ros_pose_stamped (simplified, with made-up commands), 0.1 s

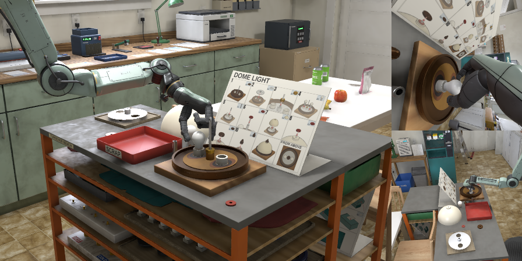R 634 -105 111, -16 -59 -79, 96 -27 0, 36, tips 20 18 149, 20 95 150, 8 52 89, -13 48 80. Base. Camera 147 -1456 606, 32 90 -31, 94 -33 -1
pose: {position: {x: 0.6344, y: -0.1052, z: 0.1109}, orientation: {x: 0.755, y: 0.570, z: -0.258, w: 0.197}}
gripper: {position: 0.0365}
thumb: {thumb_x: 0.0199, thumb_y: 0.0179, thumb_z: 0.1487}
index: {index_x: 0.0196, index_y: 0.0947, index_z: 0.1501}
middle: {middle_x: 0.0077, middle_y: 0.0524, middle_z: 0.0893}
ring: {ring_x: -0.0133, ring_y: 0.0483, ring_z: 0.0799}
base: {forward: 0.0000, left: 0.0000, turn_left: 0.000}

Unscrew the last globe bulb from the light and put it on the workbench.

pose: {position: {x: 0.6351, y: -0.1056, z: 0.1113}, orientation: {x: 0.825, y: 0.462, z: -0.285, w: 0.156}}
gripper: {position: 0.0326}
thumb: {thumb_x: 0.0199, thumb_y: 0.0217, thumb_z: 0.1487}
index: {index_x: 0.0196, index_y: 0.0909, index_z: 0.1501}
middle: {middle_x: 0.0077, middle_y: 0.0524, middle_z: 0.0904}
ring: {ring_x: -0.0133, ring_y: 0.0482, ring_z: 0.0793}
